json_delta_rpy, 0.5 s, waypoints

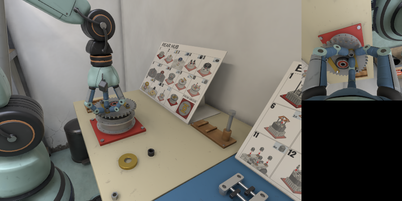R 195 0 93, -1 0 -100, -68 74 1, 19, tips 0 -17 133, 15 9 132, -15 9 133. Base. Camera 66 -462 345, 49 76 -42, 84 -54 1

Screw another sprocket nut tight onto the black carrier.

{"arm": {"position": {"x": -0.3, "y": -0.6, "z": 0.1}, "rotation": {"roll": 0.0, "pitch": 0.1, "yaw": -2.2}, "grip": 0.07, "thumb": {"thumb_x": 0.0, "thumb_y": 5.0, "thumb_z": 0.0}, "index": {"index_x": -4.0, "index_y": -2.0, "index_z": 0.0}, "middle": {"middle_x": 4.0, "middle_y": -3.0, "middle_z": 0.0}}, "base": {"forward": -0.4, "left": -0.1, "turn_left": 0.0}}
